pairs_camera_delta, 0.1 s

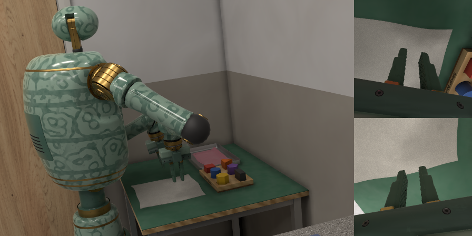R 5 226 1618, 13 97 23, 97 -18 19, 20. L -43 194 1799, 29 92 26, 94 -32 10, 20. Base. Camera 656, -12 -97 -22

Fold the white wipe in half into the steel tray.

R: position x=-3 y=+5 z=+0 grip=+26 | L: position x=-2 y=+4 z=+0 rotation rx=+0.2 ry=-0.2 rz=+0.7 grip=+26
